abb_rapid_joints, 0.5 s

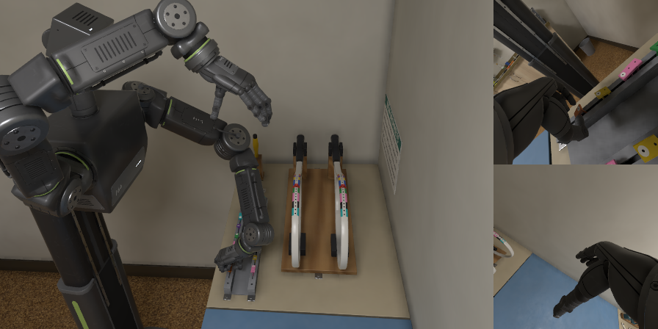R joints 161 31 -125 90 -60 75 -133, 484 -144 722, 0 0 -100, 100 0 0, 81, tips 13 -10 103, 18 89 104, 3 90 105, -11 90 102, -24 88 86. L joints 60 17 -115 70 110 -71 -129, 332 86 40, -6 -1 -100, 99 8 -6, 12, tips 14 -22 90, 14 -56 91, 5 -37 62, -9 -34 55, -18 -33 50. Torso joints 893. Base. Camera 683 -836 1097, -23 80 -56, 97 22 -8
T_ROB_R: MoveAbsJ [160.9,30.7,-125.4,90.4,-60.4,75.4,-133.3], vmax, fine, tool0;
T_ROB_R: g_MoveTo 80.6;
T_ROB_R: Set_thumb [12.5,-10.4,103.3];
T_ROB_R: Set_index [17.8,89.0,104.3];
T_ROB_R: Set_middle [3.3,89.6,105.3];
T_ROB_R: Set_ring [-10.6,89.9,102.2];
T_ROB_R: Set_little [-23.7,87.8,85.8];
T_ROB_L: MoveAbsJ [60.3,16.9,-114.8,69.7,109.9,-71.4,-129.1], vmax, fine, tool0;
T_ROB_L: g_MoveTo 12.5;
T_ROB_L: Set_thumb [14.2,-21.6,90.1];
T_ROB_L: Set_index [14.4,-56.5,91.4];
T_ROB_L: Set_middle [5.2,-36.9,61.8];
T_ROB_L: Set_ring [-8.6,-33.6,55.1];
T_ROB_L: Set_little [-18.0,-32.9,49.6];
Set_torso [893.0];
Set_base [0.0,0.0,0.0];

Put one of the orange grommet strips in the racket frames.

T_ROB_L: MoveAbsJ [59.7,16.5,-114.8,68.5,109.8,-71.2,-129.7], vmax, fine, tool0;
T_ROB_L: g_MoveTo 10.6;
T_ROB_L: Set_thumb [14.3,-23.7,90.0];
T_ROB_L: Set_index [14.5,-56.0,91.2];
T_ROB_L: Set_middle [5.2,-36.7,61.9];
T_ROB_L: Set_ring [-8.6,-33.6,56.2];
T_ROB_L: Set_little [-17.9,-32.8,50.5];
Set_base [0.1,0.0,0.0];
